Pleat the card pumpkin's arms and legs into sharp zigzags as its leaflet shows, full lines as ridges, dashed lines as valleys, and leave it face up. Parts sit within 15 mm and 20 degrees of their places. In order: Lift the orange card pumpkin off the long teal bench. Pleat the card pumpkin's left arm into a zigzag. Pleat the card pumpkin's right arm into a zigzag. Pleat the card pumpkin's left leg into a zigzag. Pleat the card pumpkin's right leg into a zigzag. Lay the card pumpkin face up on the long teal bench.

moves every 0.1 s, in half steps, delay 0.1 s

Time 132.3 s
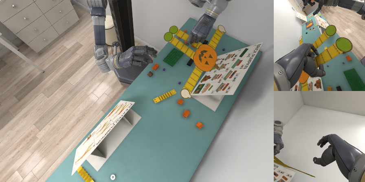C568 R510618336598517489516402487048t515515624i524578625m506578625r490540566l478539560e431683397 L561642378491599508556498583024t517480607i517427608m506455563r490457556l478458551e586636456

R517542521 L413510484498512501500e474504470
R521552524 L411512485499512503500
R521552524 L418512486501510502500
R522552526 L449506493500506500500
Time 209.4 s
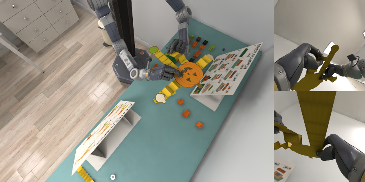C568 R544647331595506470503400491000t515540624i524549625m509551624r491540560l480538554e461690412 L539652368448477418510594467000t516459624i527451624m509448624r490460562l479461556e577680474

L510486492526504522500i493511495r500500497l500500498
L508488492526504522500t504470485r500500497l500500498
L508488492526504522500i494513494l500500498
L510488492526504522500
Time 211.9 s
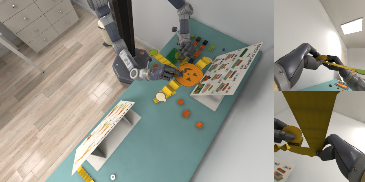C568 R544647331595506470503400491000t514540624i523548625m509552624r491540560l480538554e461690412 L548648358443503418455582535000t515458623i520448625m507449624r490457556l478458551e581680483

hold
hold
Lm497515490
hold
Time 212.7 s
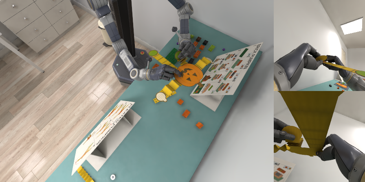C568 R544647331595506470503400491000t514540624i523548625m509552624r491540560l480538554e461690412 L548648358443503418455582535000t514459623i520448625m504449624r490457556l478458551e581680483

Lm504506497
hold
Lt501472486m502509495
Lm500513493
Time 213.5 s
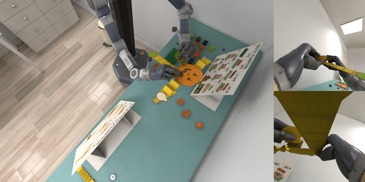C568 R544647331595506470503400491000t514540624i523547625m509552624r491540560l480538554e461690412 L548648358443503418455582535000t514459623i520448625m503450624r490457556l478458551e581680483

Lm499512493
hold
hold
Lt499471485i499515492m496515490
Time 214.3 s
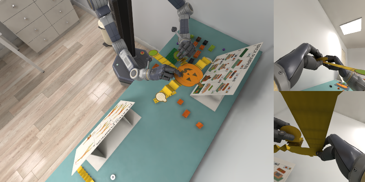C568 R544647331595506470503400491000t514540624i523548625m509552624r491540560l480538554e461690412 L548648359443502418457585532000t514460624i523450624m508449624r490457556l478458551e581680483

L480500524473496477500t501502500i499496500m501497500e495506498
L480502524473496477500t500503500i500495500m501496500e492508497
L478504524473496477500t500512500i500486501m501488500r500502504l500502504e492506497
L477508527474496478500t500520500i501482501m501481501r500501503l500501503e493506499
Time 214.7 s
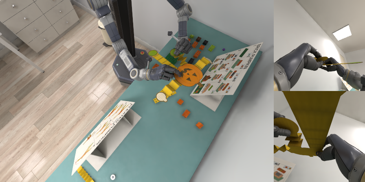C568 R544647331595506470503400491000t514540624i523548625m509552624r491540560l480538554e461690412 L544648364446495416472595512002t515463624i521447625m509445624r490457556l478458551e580682483

L478512531474496480500t500516500i501486500m499486500r500502507l501502506e494508500
L485512537478496483500i502488500m499489501
L498512542483496485500r500500504l500500503
L509512548490498491500m498497500r500500502l500500502
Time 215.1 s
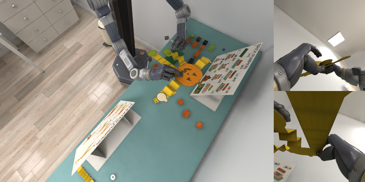C568 R544647331595506470503400491000t514540624i523548625m509552624r491540560l480538554e461690412 L540650370448487415487599493037t515481624i522429625m508428625r490459562l479461556e578684485

L519510551494500496500m498499500r500500502l500500502
L526508546499496498500
L528506536503492501500r500500502
L524502516503484503500
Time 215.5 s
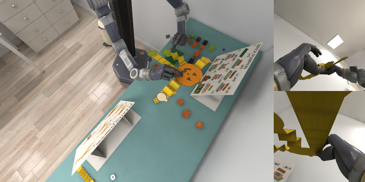C568 R544647331595506470503400491000t514540624i523548625m509552624r491540560l480538554e461690412 L544653380450486415492599488042t515482624i523425626m506425625r490459565l478461559e578686494

L520498496506478504500
L518494482506472504500
L517492473507468506500
L516492470508466508500
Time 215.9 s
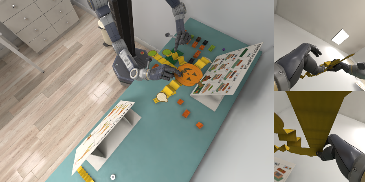C568 R544647331595506470503400491000t514540624i523548625m509552624r491540560l480538554e461690412 L550653380464488407490599490042t515482624i523425626m506425625r490459566l478461559e573691499

L516490470509464505500
L515490468509464505500
L515492468507466506500
L514494470507468506500
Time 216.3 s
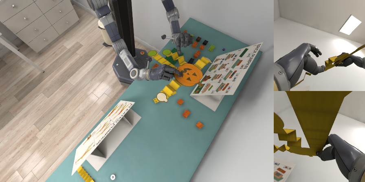C568 R544647331595506470503400491000t514540624i523548625m509552624r491540560l480538554e461690412 L555651372490492401488599494042t515482624i523425626m506425625r490459566l478461559e561698496

L513494475507470506500
L508496484506480504500
L502498495503490501500
hold
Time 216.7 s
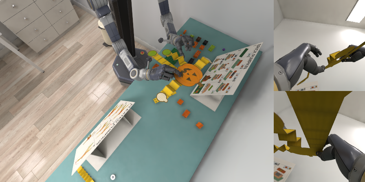C568 R544647331595506470503400491000t514540624i523548625m509552624r491540560l480538554e461690412 L558651366510498401485599496042t515482624i523425626m506425625r490459566l478461559e550702490

hold
hold
L498498501
L500500494498500501500t500496500i501505500m500504500
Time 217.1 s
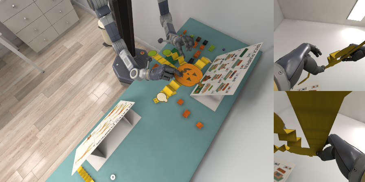C568 R544647331595506470503400491000t514540624i523548625m509552624r491540560l480538554e461690412 L559651366512498401485599496042t515482624i523425626m506425625r490459566l478461559e550703489

L501506465489496500500t500495500m500505500e522482460
L504512436482494499500i500506500m500505500
L504510427482494499500t500496500i500506500m500505500
L505504435487496501500t500497500i500506500m500505500
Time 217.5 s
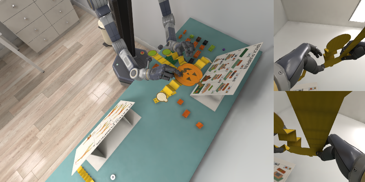C568 R544647331595506470503400491000t514540624i523548625m509552624r491540560l480538554e461690412 L559652357515489402486598487032t515477624i524430626m506430625r490459566l478461559e554699481

L504496448494498500500t500497500i500506500m500505500
L505492459t500497500i500506500m500505500
L503494477t500496500i500506500m500505500
Lt500496500i500506500m500505500
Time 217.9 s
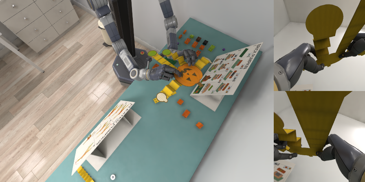C568 R544647331595506470503400491000t514540624i523548625m509552624r491540560l480538554e461690412 L561652346516485402486597482023t515474624i524437626m506435625r490459566l478461559e556692468

Lt500496500i500506500m500505500
Lt500496500i500506500m500505500
L499498503t500496500i500506500m500505500
Lt500496500i500506499m500505500
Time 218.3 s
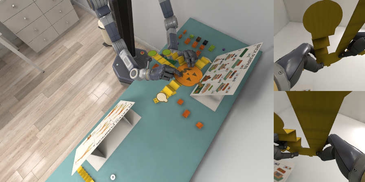C568 R544647331595506470503400491000t514540624i523548625m509552624r491540560l480538554e461690412 L561651345516485402486597483011t515469624i524445626m506442625r490459566l478461559e556692467

Lt500496500m500505500
Lt500496500m500505500
Lt500495500m500504500
Lt500495500
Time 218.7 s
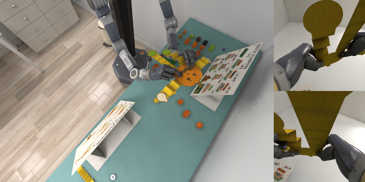C568 R544647331595506470503400491000t514540624i523548625m509552624r491540560l480538554e461690412 L561651345516485402486597483001t515465624i524450625m506448626r490459566l478461559e556692467

Lt500499500
Lt501488495i498506497m499506496r500500498l501500499
Lt503476490i496512495m499512493r500500497l501500497
Lt504468484i495515492m499515490
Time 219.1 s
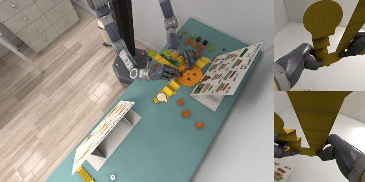C568 R544647331595506470503400491000t514540624i523548625m509552624r491540560l480538554e461690412 L561651345516485402486597483000t515462624i524450625m506450625r490459565l479461559e556692467

Lt504470485m498514491r500500497
Lt504469485i495516493m497515492r500500497l500500498
Lt504470485i495515493l500500498
Lr500500497l501499498
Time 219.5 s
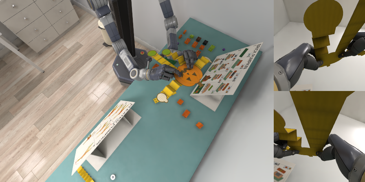C568 R544647331595506470503400491000t514540624i523548625m509552624r491540560l480538554e461690412 L561651345516485402486597483000t515461624i524451625m507451624r490459562l479461556e556692467

Lm498514491l502501499
hold
hold
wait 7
R495498504t502516494i497492497m498494497
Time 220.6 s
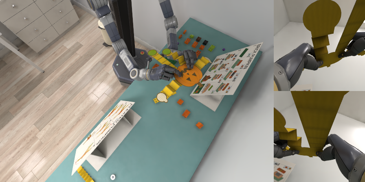C568 R544647331595506470503400491000t514540624i523548625m509552624r491540560l480538554e461690412 L561651345516485402486597483000t515461624i523451625m506451625r490460560l480461554e556692467

R492498506t499500500i500499500m500499500
R485498506t500498500i500501500m500501500
R479496507t500498500i501505501m501503500
R465496510t500498499m501504499
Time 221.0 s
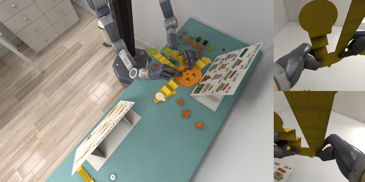C568 R543647332595506470503400491000t514537625i523548625m509553625r491540560l480538554e460691413 L561651345516485402486597483000t515461624i523451625m506451625r490460560l480461554e556692467

R455496517t501494500i502513500m500508500r500500502l500500501
R448494520497498499500t501484500i501526499m500515501l500500502
R444494521498496501500t501481500i500525499m499519501r500499503l499501504e466516508
R451496523501494502500t501487500i499517500m498515501e466514508 L503494501504504498500
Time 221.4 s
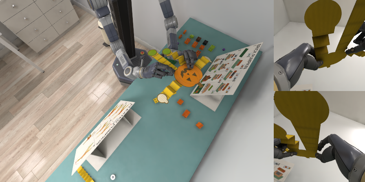C568 R534647334595506470503400491015t514530624i524559626m509561624r491540561l479538555e455695416 L561651345516485402486597483000t515461624i523451625m506451625r490460560l480461554e556692467

R459496521504492500500i499507500r499500502l500501503 L504492500507510497500
R472494522504488498500m498503500r499500502 L507490501509514496500
R481494521504484498500 L510488502511516495500
R483492522504482500500r500500502 L512486502511516495500
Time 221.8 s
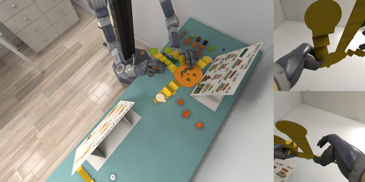C568 R525646338596507474504401490043t515517624i523576625m507576625r490539563l479539559e449697418 L561651345511488401486598487000t515461624i523451625m506451625r490460560l480461554e559691468

R486492523504482500500r500501501 L511486500514516496500
R486494523504482498500r500501501 L508484499513518495500
R488494524504482498500r500501501 L508484499513518495500
R488492524504482498500 L510486498513516495500
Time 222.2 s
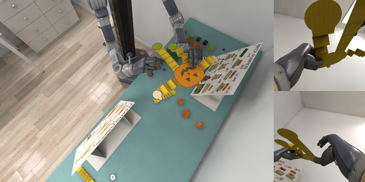C568 R522645344599507489505401487044t515517624i523577625m507576625r490540565l479539559e447697417 L563648344497499400489599499000t515461624i523451625m506451625r490460560l480461554e568687471

R490490524503482497500 L508488499512516497500
R490492522501480497500 L506488500509514496500
R490494517501480497500 L506490500509510496500
R492496512499488498500 L504494500506506498500
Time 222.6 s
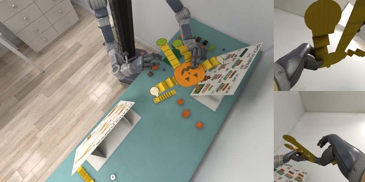C568 R520643349600505503506401485044t515517624i523577625m507576625r490540566l479539559e446697415 L565646343485508401493599509000t515461624i523451625m506451625r490460560l480461554e577679471

R497498508500494500500 L501496502502504499500
hold
hold
hold
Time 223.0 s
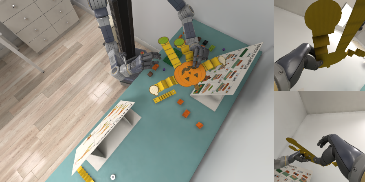C568 R519643351599505509506401485044t515517624i523577625m507576625r490540566l479539559e446696414 L565646343482511402494599512000t515461624i523451625m506451625r490460560l480461554e580676472

R534500503502500499500t500505500i500496500m500495500
R564500504504498498500
R571502505504498498500t500505500m500495500
R561502505t500504500i501496500m500495500
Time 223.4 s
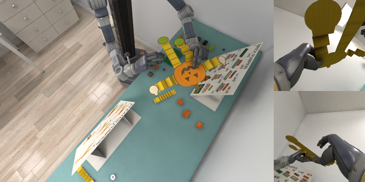C568 R526643351599504510506401484038t515520624i523574625m507573625r490540566l479539559e449695414 L565646343482511402494599512000t515461624i523451625m506451625r490460560l480461554e580676472

R551500507501500497500t500504500m500495500
R542500506t500504500i500497500m500495500
R524500505500500500500t500504500i500496500m500495500
Rt500504500m500495500
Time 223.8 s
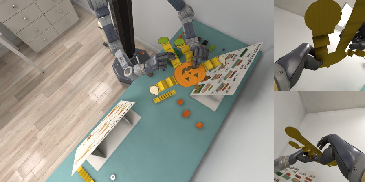C568 R537644352599503511505402483030t515524624i524570625m507568625r490540566l479539559e454693413 L566646343482511402494599512000t515461624i523451625m506451625r490460560l480461554e580676472

Rt500504500i500496500m500495500
Rt500504500i500496500m500495500
Rt500504500m500495500
Rt500504500i500496500m500495500
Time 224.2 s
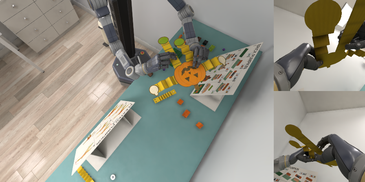C568 R539644352599503511505402483019t515529624i524565625m507561625r490540566l479539559e455693413 L565646343482511402494599512000t515461624i523451625m506451625r490460560l480461554e580676472

Rt500504500i500496500m500495500
Rt500505500m500495500
Rt500505500i500496500m500495500
Rt499505500i500496500m500495500
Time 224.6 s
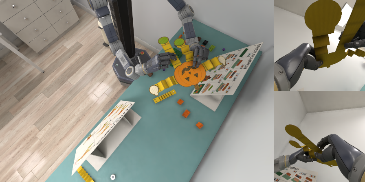C568 R539644352599503511505402483009t516534624i524561625m507555625r490540566l479539559e455693413 L566646343482511402494599512000t515461624i523451625m506451625r490460560l480461554e580676472

Rt499505500m500497500
Rt500501500i500496501m500499500
R500496500t500500499i500496500
R499494498i500495500
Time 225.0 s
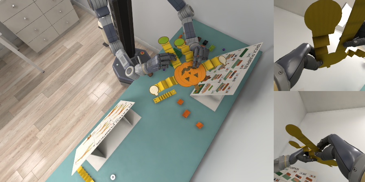C568 R539644352599503511505402483001t515538625i524557625m507552626r490540566l479539559e455693413 L566646343482511402494599512000t515461624i523451625m506451625r490460560l480461554e580676472

R501492497t500508498i499497499m499495498
R501492497t502521493i498492497m499490495r500500498l500500498
Rt503531486i497488494m498485491r500500497
Rt504532484i497485493m498483490l501500497
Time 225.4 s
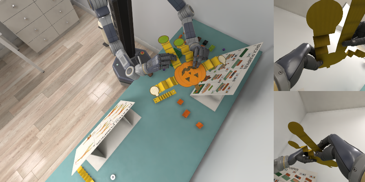C568 R539643351599503511505402483000t515540624i523553625m506551626r490540566l479539559e455692412 L566646343482511402494599512000t515461624i523451625m506451625r490460560l480461554e580676472

Rr500500497
Rm497483490r500500497l501501498
Rt504526487i494492496m498484491l500500498
Rt502517493i495496498m499489494
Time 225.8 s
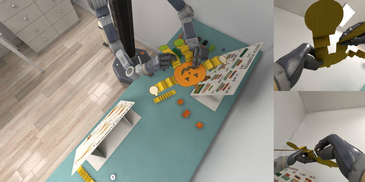C568 R539642351599503511505402483000t515543624i527549624m506551625r490540562l479540556e455692412 L565646343482511402494599512000t515461624i523452625m506451625r490460560l480461554e580676472

Rt501506498i499499499m499496498r500500501l500499500
Rt500499500i502499500m500501500l500500501
Rt499499500i503500500m498502500
Rt499498499i502502499m500503499
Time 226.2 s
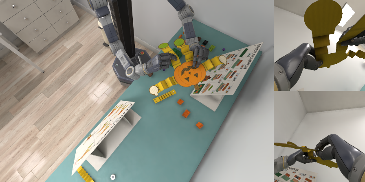C568 R539642351599503511505402483000t515541624i526551624m507552626r490540562l479539555e455692412 L566646343482511402494599512000t515461624i523452625m506451625r490460560l480461554e580676472

Rt500497499i501504499m500504499
Rt500492500i500510501m499509500r500500502l500500502
Ri499508501m499507500
Ri497506502r500500502l501499502
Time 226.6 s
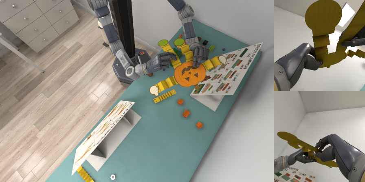C568 R539643351599503511505402483004t515537623i528555624m507557625r490540562l479540556e455692412 L566646343482511402494599512000t515461624i523451625m506451625r490460560l480461554e580676472

Rt500499500r500500502l500500502
R497498503i497501500
R491500519491500495500i498500500e493506503
R482504536482500492500r500500501
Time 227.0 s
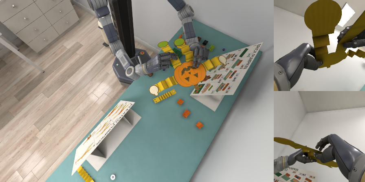C568 R539642351599503511505402483014t515532624i525561625m506561625r490540565l478539559e455692412 L566646343482511402494599512000t515461624i523451625m506451625r490460560l480461554e580676472

R479504543479500491500
R480504545479500491500
R483504542481500491500
R485504537481500491500
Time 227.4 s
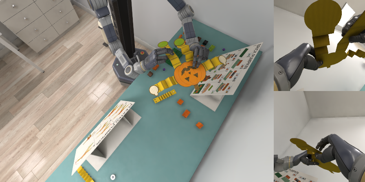C568 R536643358599499510500400495014t515532624i524561625m506561625r490540566l478539559e453696416 L565646343482511402494599512000t515461624i523451625m506451625r490460560l480461554e580676472

R489502526487500495500
R495500513495500498500
hold
hold
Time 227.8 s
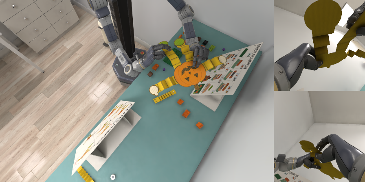C568 R533644365599495510495400507014t515532624i523561625m506561625r490540566l478539559e452697419 L566646343482511402494599512000t515461624i523451625m506451625r490460560l480461554e580676472

R496498502
hold
Rt500503500i500496500m500496500
R499502503501500497500t500504500i500495500
R499504503502500495500i500495500m500496500
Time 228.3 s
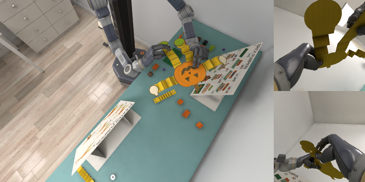C568 R533644365599495510495400507013t515533624i524560626m506561625r490540566l478539559e452697419 L566646343482511402494599512000t515461624i523451625m506451625r490460560l480461554e580676472

Rt500503500i500494500m500495500
Rt500503500i500494500
Rt500503500m500495500
Rt500503500m500496500
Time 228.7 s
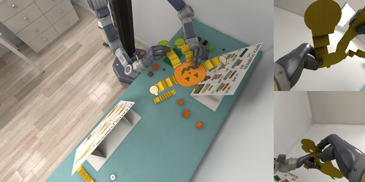C568 R533644365599493510492400506003t515536624i524554626m506555625r490540566l478539559e452698419 L566646343482511402494599512000t515461624i523451625m506451625r490460560l480461554e580676472

Rt500499500i500498499m500500499
Rt501512496i498493497m500496497r500500499l501500499
Rt503524490i497487495m499490494r500500497l501500497
Rt504532484i495484493m499486492
